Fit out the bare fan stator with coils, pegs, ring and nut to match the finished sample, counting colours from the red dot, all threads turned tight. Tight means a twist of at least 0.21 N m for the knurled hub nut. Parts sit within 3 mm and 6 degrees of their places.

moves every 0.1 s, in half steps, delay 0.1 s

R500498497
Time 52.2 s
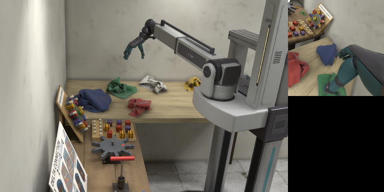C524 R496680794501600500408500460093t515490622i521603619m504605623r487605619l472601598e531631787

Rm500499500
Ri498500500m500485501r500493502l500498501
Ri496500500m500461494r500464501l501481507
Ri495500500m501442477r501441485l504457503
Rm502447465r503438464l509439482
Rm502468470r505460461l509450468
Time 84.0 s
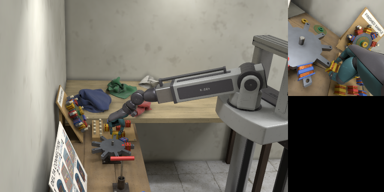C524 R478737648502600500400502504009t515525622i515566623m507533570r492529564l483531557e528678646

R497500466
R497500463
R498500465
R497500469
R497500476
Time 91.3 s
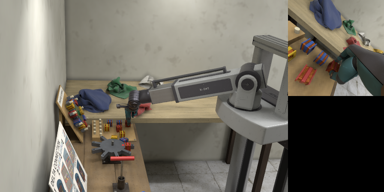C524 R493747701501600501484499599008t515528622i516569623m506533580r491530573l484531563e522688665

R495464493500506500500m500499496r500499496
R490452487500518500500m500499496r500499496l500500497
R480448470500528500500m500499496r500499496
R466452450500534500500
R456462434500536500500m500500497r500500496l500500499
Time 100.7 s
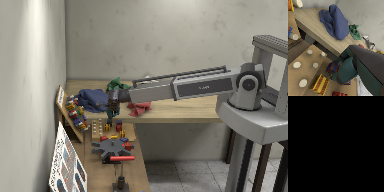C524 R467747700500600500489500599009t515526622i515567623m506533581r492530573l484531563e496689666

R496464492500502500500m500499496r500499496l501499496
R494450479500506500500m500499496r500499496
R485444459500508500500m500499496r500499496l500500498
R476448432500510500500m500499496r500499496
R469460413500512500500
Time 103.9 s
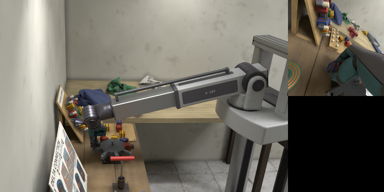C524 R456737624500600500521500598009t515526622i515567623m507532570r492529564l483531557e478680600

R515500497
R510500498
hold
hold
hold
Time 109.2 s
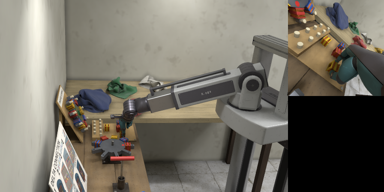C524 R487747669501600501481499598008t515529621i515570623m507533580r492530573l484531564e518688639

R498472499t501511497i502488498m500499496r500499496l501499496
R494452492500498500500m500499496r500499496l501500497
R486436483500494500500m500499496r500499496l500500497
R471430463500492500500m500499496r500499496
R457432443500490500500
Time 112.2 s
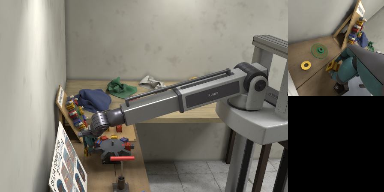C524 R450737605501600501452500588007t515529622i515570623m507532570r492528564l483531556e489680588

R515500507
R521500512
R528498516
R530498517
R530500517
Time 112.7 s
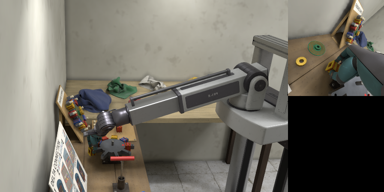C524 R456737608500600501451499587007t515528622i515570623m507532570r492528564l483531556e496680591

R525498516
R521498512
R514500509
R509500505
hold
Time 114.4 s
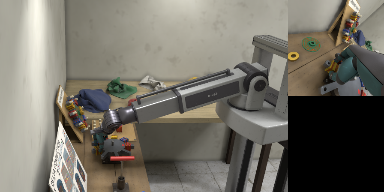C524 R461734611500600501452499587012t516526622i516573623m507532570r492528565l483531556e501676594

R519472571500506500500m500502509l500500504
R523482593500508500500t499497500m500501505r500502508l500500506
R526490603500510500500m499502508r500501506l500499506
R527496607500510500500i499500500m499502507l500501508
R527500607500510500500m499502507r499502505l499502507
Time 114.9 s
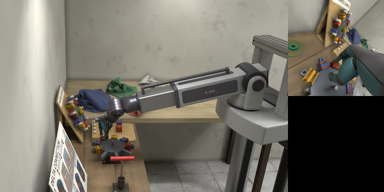C524 R467728631500600500457500591017t515522622i516573623m506534581r492529573l483530564e506672613

R526504606501510498500m500501503r499501503
R526508606503508500500m500501502l500501502
R527510607503508500500r500501501l500500502
R527514607500510500500
R526520606500510500500
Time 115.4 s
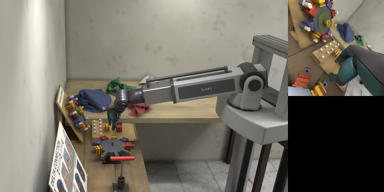C524 R474730659501600500465500594018t515522622i515574623m506536586r491531578l482532570e512673636

R525524600503510500500
R522528589503508500500
R519534574501508498500
R512536547
R505532525502504501500
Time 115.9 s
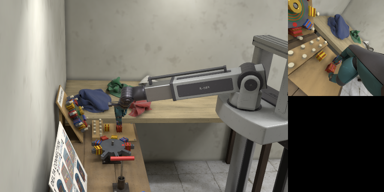C524 R481737682501600500472501596018t515522622i515574623m506536586r491532578l481532570e514680652

R502520510
hold
hold
hold
R497506500501502498500
R496514502
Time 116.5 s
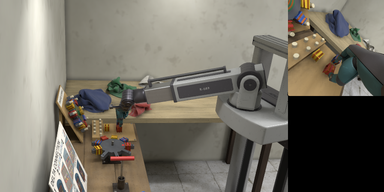C524 R482741685500600500473500596018t515521622i515574623m506536586r491532578l481532570e515683653

R497524500
R498528499
R498526499
R498516499
R498508499500502500500
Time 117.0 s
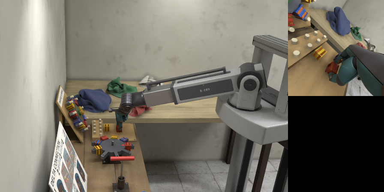C524 R481747685501600501474499597018t515521622i515574623m506536586r491532578l481532570e514688653

hold
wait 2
Rt500503500i500498500
Rt500505500i500496500
hold
Rt500504500i500496500
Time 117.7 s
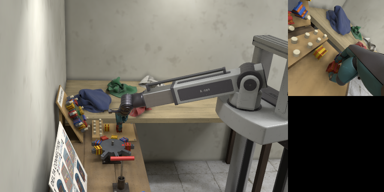C524 R481747685501600501475499597014t515525622i515571623m506536586r491532578l481532570e514688653

Rt500504500i500496500
Rt500499500i500499500
Rt501504499i501496500r500499499l501500500
Rt501509497i502491498m500499496r500499496l501500497
Rt501513496i502488498m500498496l502499496
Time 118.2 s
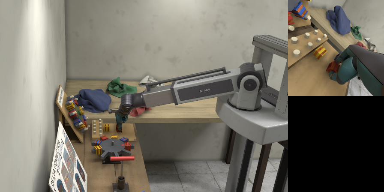C524 R481747685501600501475499597012t515526622i515569623m506536586r491531578l482532570e514688653

Rm500498496r500499496
Rt501513497i501488498m500498496r500499496l502500496
R500498500t501512497m501498496r500499496l502500496
R500492500m501499496r500499496
R498480499m500499496r500499496l501499496
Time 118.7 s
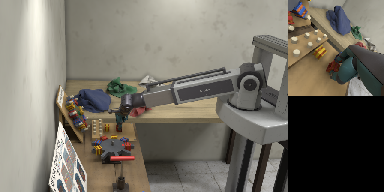C524 R481747685501600501475499597008t515527622i515569623m507533580r492530572l483531563e514688653

R498462493500496500500m500499496r500499496l500499496
R496446483500488500500m500499496r500499496
R491438464500482500500m500499496r500499496l500500497
R486434439500480500500m500499496r500500496
R482442419500478500500
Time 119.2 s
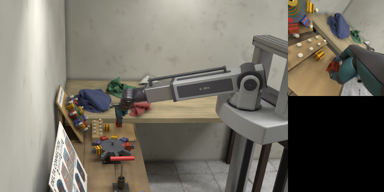C524 R480735680501600501466500594008t515527622i515569623m507532574r492528567l483530558e516676648

R481454408500476500500m500500497r500500497l501501499
R479464404500476500500
R479472401498476499500
R480478399498476499500
R480482397499476502500
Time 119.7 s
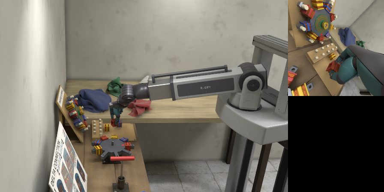C524 R475724655501600501447500585008t515527622i515569623m507532571r492528565l483531556e516668630

R480486397499476502500
R479490398499476502500
R477494397498476499500
R478496395498476499500
R480500397497476500500
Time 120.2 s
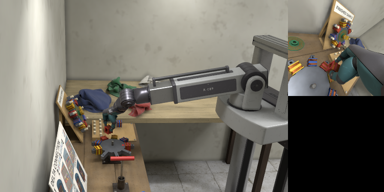C524 R470721628501600502430500571008t515527622i515569623m507532571r492528565l484531556e515666611

R480504397499476502500m500501499r500501498
R481508398500476500500
R481512398498476499500
R483520399497476500500
R486530402499476502500
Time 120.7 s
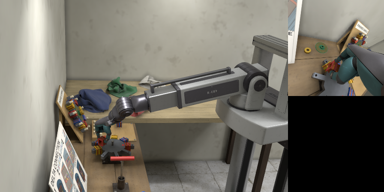C524 R465723601501600502416500555008t515527622i515569623m507533570r492529564l483531556e512668593

R492542423499478502500
R501554456498480499500
R508552488498486499500
R509540511498490499500
R506522515
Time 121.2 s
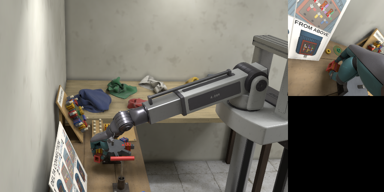C524 R464735588500600501408500540008t515527622i515569623m507533570r492529564l483531556e514678588

R502510510499498502500
hold
hold
hold
R500498503501502498500
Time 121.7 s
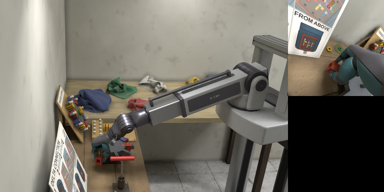C524 R465737590500600501408500538008t515527622i515569623m507533570r492529564l483531556e514679589

R502498504
R505500510
R507500516
R508500525
R510500532
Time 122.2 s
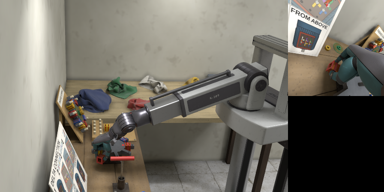C524 R467737593500600501408500539008t515527622i515569623m507533570r492529564l483531556e516679592

R511500533
R511498533
R510498529
R509498523
R506498515
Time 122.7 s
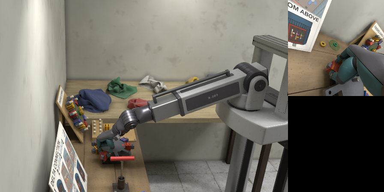C524 R470737601500600501408500539008t515527622i515568623m507533570r492529564l483531556e519679598

R504498511
hold
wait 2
R498500499t501506498i501494499r500500499
Rt501500500i500501500r500500501
Rt500499500r499500500
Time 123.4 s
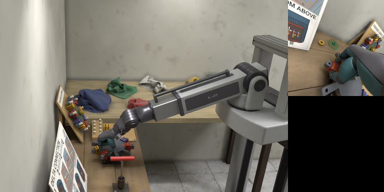C524 R470737602500600501408500539009t516527622i516569623m507533570r493529565l484531556e520679599

Rr500500499
Rt500499500i500501500r500500499
Rt500499500
Rt500496500i500504500
Rt500497500i500503500
R497496500t500497500i500502500m500500505r500500503l500500505
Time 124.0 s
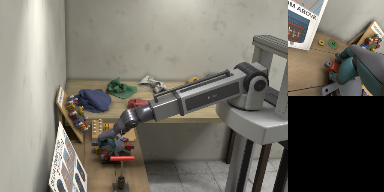C524 R470737602500600501408500539015t515523622i515573623m507533570r493529565l484531556e520679599

R499480502500502500500m500501506r499501507l499500505
R500462506500504500500m499502511r499501505l499500510
R502450528500512500500m500501505r499500503l499500505
R503450555500522500500m500500507r500501503l500500506
R506462583500528500500m500501506r500501503l500500505
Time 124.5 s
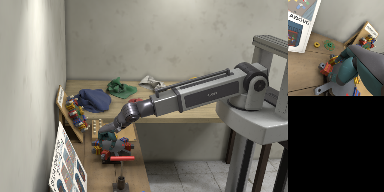C524 R471727608500600501412500547017t515522622i516574623m507534580r492530572l482531565e520671602

R507480600500530500500r500501503
R508494609500532500500r499501503l500501502
R509504610501532498500m500501502r499501503l500501502
R509510610501532498500m500501502
R509514610501532498500m500501502l501501502
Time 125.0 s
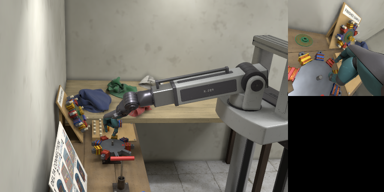C524 R474725635501600500428501570018t515522622i516574623m507535586r491532577l482531569e520669620

R508516609502530501500
R508518609503530500500
R509522607501532498500l500501501
R509524607501532498500
R509524607503532500500
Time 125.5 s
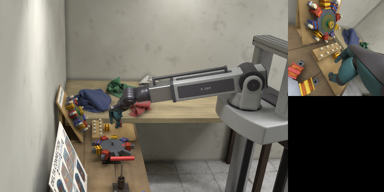C524 R477730663501600500450501587018t515522622i516574623m507536587r491532578l482532570e517673638

R507526606503532500500
R507528606500532500500
R507528603500530500500
R508528593503528500500
R505528580503524500500
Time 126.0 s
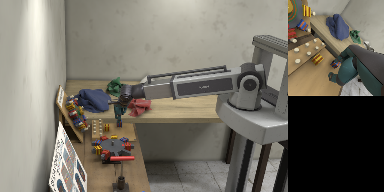C524 R480737690501600500476501597018t515522622i516574623m507536587r491532578l481532570e512679658

R504524561503518500500
R502518541501512498500
R502510520500508500500
hold
hold
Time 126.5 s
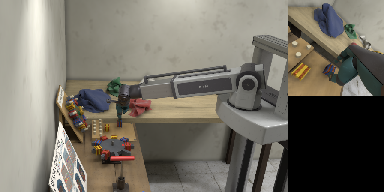C524 R481741700501600500486500599018t515522622i516574623m507536587r491532578l481532570e510683665

hold
hold
R500508497501500498500
R501516498
R501524498
R498528499
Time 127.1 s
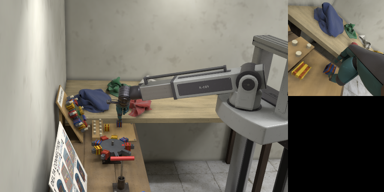C524 R481743699501600500486500599018t515522622i516574623m507536587r491532578l481532570e510685665

R498524499
R498516499
hold
R498502499
hold
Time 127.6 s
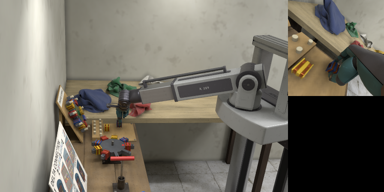C524 R481747699501600500486500599018t515522622i516574623m507536587r491532578l481532570e510688665

hold
Rt500504500i500497500
Rt500505500i500495500
hold
Rt500504500i500495500
Rt499500500i500498500
Rt500505498i500493499m500500499r500499498l501500499
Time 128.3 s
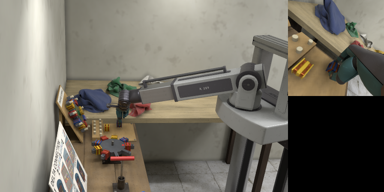C524 R481747699501600500486500599012t515526622i515569623m507536587r491532578l481532570e510688665

Rt500510497i501489498m500499496r501499496l501499496
Rt501513496i501487497m500498496l502499496
Ri502488498m500498496r500499496l502500496
Rm500498496r500499496l502500496
R498492499m500498496r500499496
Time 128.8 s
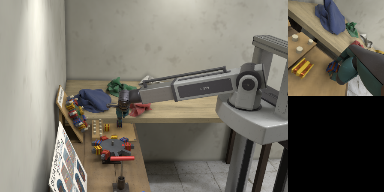C524 R481747699501600500486500599009t515526622i515568623m507534582r492531574l483532565e510688665

R498480499m500499496r500499496l501499496
R498464493500494500500m500499496r500499496l501499496
R497448485500482500500m500499496r500499496
R496440468502472501500m500499496r500499496l500500497
R497440445500466500500m500499496r500499496l500500498
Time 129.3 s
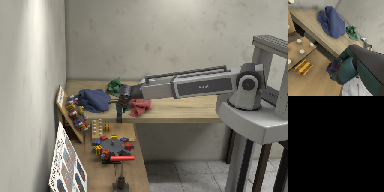C524 R480737696501600501475500597008t515527621i516568623m507532576r492529569l484531559e513680663

R498446425500464500500
R500454413500462500500m500500497r500500496l500500499
R501464409500462500500
R501472406500462500500
R500478403500462500500t502512497m500500497r500500497
